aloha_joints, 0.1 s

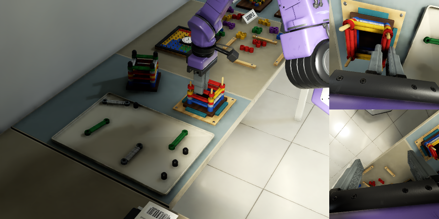R joints 151 10 56 112 -13 -73 88, 359 8 1042, 0 0 -100, 0 100 0, 94. L joints 145 -4 -8 119 24 -32 18, 431 285 869, 0 0 -100, -48 88 0, 14. Torso joints 724. Base. Camera -453 886 1622, 69 -37 -62, -48 -88 0
[2.535, -0.062, -0.143, 2.080, 0.423, -0.561, 0.311, 0.15, 2.629, 0.169, 0.974, 1.955, -0.228, -1.279, 1.537, 1.00, 0.724, 0.000, 0.000, 0.000]

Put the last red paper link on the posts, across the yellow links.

[2.505, -0.056, -0.140, 2.073, 0.419, -0.532, 0.300, 0.31, 2.630, 0.170, 0.973, 1.956, -0.228, -1.279, 1.537, 1.00, 0.724, 0.000, 0.000, 0.000]
